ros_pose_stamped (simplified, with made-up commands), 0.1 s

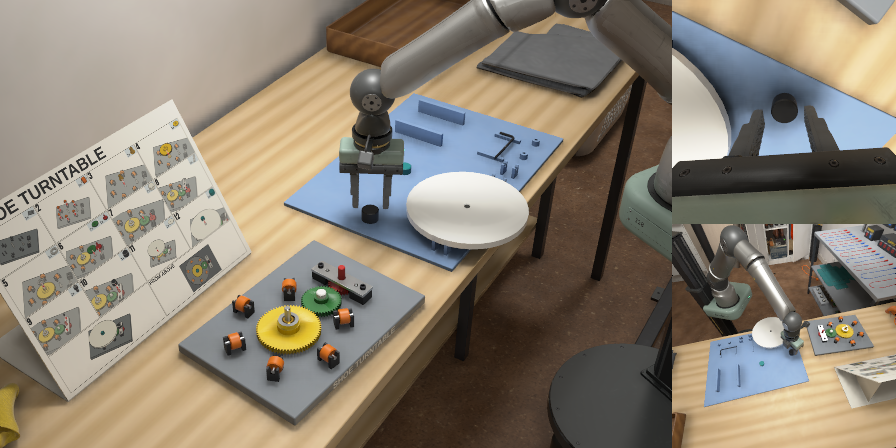R 558 -283 51, 0 0 -100, 83 -55 0, 44. Base. Camera 1254 827 1003, -39 -69 -61, -87 50 -1
pose: {position: {x: 0.5580, y: -0.2831, z: 0.0512}, orientation: {x: 0.881, y: 0.473, z: 0.000, w: 0.002}}
gripper: {position: 0.0437}
base: {forward: 0.0000, left: 0.0000, turn_left: 0.000}

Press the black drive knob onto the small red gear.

pose: {position: {x: 0.5582, y: -0.2831, z: 0.0508}, orientation: {x: 0.882, y: 0.471, z: 0.001, w: 0.001}}
base: {forward: -0.0001, left: 0.0000, turn_left: 0.000}
